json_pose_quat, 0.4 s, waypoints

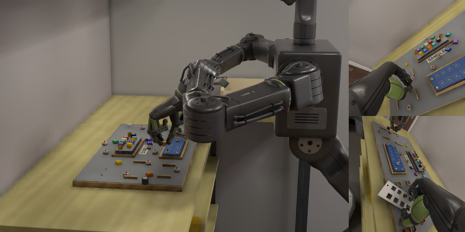R 377 -179 30, 1 2 -100, 71 70 2, 32, tips 16 14 109, 15 80 110, 6 43 75, -10 40 66, -22 39 60. L 407 135 93, 0 -1 -100, -100 -5 0, 5, tips 16 -35 124, 24 -55 125, 6 -56 125, -10 -42 58, -22 -41 53. Base. Camera 174 1693 581, 13 -96 -26, -99 -13 0
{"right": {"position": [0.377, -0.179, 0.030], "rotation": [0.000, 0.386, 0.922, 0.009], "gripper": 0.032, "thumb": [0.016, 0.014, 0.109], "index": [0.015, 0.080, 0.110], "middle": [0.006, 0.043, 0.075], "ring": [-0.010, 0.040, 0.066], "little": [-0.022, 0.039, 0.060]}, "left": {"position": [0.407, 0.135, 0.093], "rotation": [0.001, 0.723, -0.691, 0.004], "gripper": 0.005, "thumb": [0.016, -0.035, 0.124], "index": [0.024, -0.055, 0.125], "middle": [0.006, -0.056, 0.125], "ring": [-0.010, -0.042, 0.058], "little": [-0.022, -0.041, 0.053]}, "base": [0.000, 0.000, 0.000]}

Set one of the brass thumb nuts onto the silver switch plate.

{"right": {"position": [0.378, -0.179, 0.026], "gripper": 0.033, "ring": [-0.011, 0.040, 0.066], "little": [-0.021, 0.039, 0.060]}, "left": {"gripper": 0.000, "thumb": [0.016, -0.040, 0.123], "index": [0.023, -0.051, 0.124], "middle": [0.006, -0.054, 0.124], "ring": [-0.010, -0.041, 0.058], "little": [-0.021, -0.041, 0.053]}}
